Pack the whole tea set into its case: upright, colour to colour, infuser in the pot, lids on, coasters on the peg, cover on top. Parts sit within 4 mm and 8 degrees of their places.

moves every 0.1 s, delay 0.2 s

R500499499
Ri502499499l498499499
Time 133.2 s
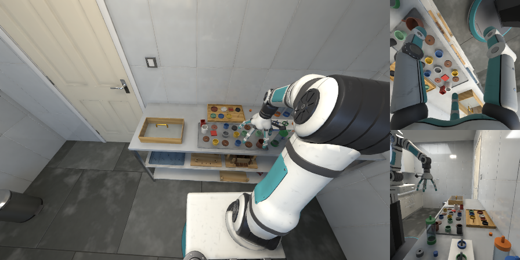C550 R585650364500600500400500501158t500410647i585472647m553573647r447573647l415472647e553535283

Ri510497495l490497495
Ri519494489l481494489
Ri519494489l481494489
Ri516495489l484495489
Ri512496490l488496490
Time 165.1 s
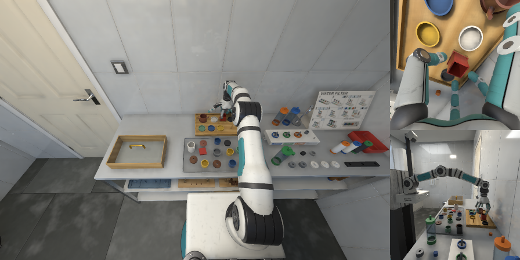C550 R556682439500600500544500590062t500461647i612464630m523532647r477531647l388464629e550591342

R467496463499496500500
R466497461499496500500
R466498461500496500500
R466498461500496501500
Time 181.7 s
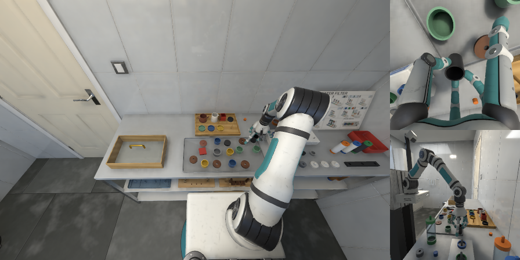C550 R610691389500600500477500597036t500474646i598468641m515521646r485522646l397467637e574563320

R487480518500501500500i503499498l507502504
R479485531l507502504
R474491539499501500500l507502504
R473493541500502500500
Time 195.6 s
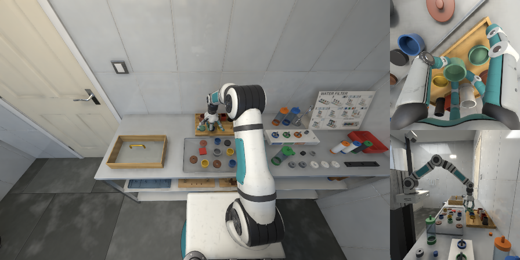C550 R526687412500600500508500600042t500471646i589471645m517524646r483524646l403469642e536564328

R482500509
R491500504501501500500
R496500501
hold
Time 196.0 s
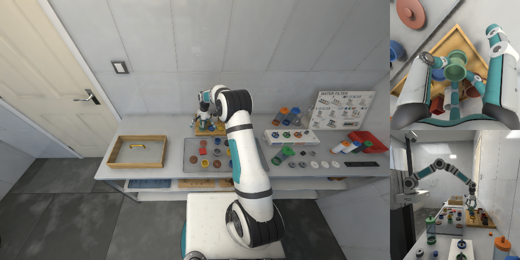C550 R515687419500600500509500600042t500471646i589471645m517524646r483524646l403469642e531571332

hold
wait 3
R502498500
hold
hold
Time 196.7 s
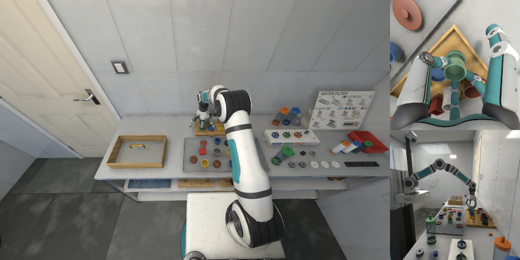C550 R514688419500600500510500600042t500471646i589471645m517524646r483524646l403469642e530572333

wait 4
R500502498
R500505498
R500506499
R501506500
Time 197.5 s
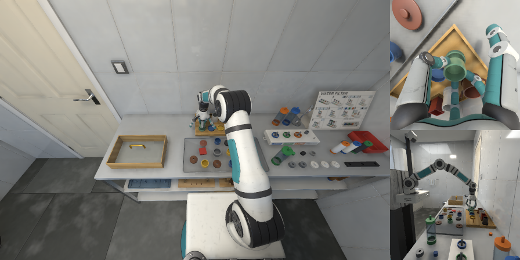C550 R514688419500600500510500600042t500471646i589471645m517524646r483524646l403469642e530572333

R501507499
R501508499
R501509499
R501508499
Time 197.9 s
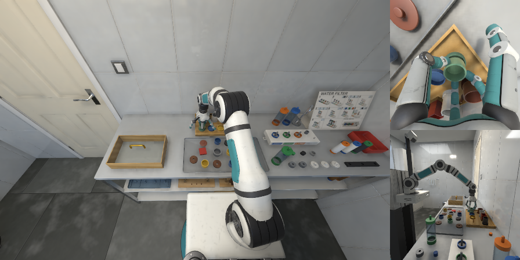C550 R514692419500600500510500600042t500471646i589471645m517524646r483524646l403469642e530574334

R501505499
hold
R501500499
hold
